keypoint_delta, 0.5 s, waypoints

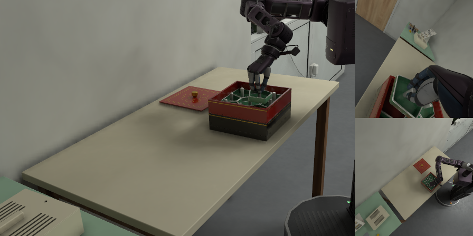R 243 504 1360, -5 100 -3, -83 -6 -55, 5, tips 12 29 104, 20 46 105, 5 48 105, -8 34 50, -18 34 46. Base. Camera 673, -3 40 92, 100 8 0

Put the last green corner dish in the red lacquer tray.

R502533499492499498501499504t500505498i499498499m500496498r500500501l500500500 B500500500
